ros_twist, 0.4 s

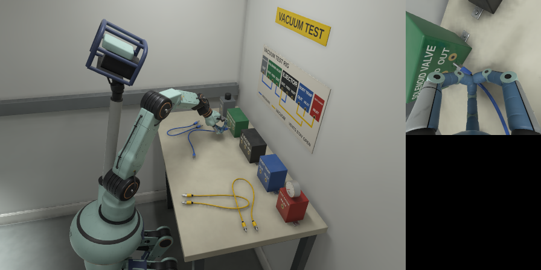R 546 330 44, 61 2 -79, -79 -4 -61, 0, tips 0 -8 130, 8 2 133, -8 2 133. Base. Camera 79 -973 911, 22 81 -55, 97 -24 2

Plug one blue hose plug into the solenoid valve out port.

twist: {linear: {x: 0.003, y: 0.000, z: -0.005}, angular: {x: 0.01, y: -0.02, z: 0.01}}
gripper: {position: 0.000}
thumb: {thumb_x: 0.000, thumb_y: 0.000, thumb_z: 0.000}
index: {index_x: 0.004, index_y: 0.002, index_z: 0.005}
middle: {middle_x: -0.002, middle_y: 0.004, middle_z: 0.005}
cmd_vel: {linear: {x: 0.000, y: 0.000}, angular: {z: 0.000}}
